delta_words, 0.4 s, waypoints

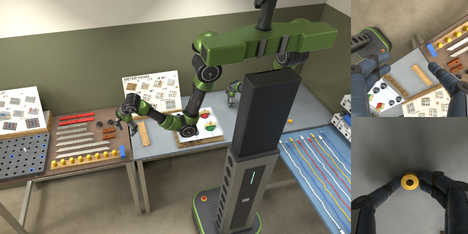R 423 1406 1680, 0 100 0, 11 0 -99, 31, tips 0 -23 144, 12 25 146, -12 25 146. L -284 1044 1021, 0 100 0, -88 0 47, 64, tips 0 41 145, 12 -40 146, -12 -40 146. Base. Camera 1423, -1 68 73, 100 2 0

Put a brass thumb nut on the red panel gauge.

R up 1 cw 1 close 7t500503502i500495501m500495501 L left 1 open 1t500500500i500500500m500500500 B500500500
